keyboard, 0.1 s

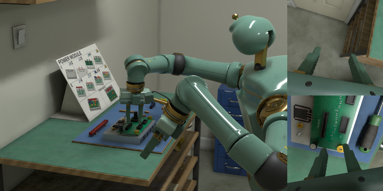R -32 606 1705, -4 100 3, 99 3 14, 32. L 16 518 1222, -53 84 13, 25 0 97, 60. Camera 702, 0 29 96, 100 -1 0

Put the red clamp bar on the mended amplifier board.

R> a7 w7 i1 q7 j1
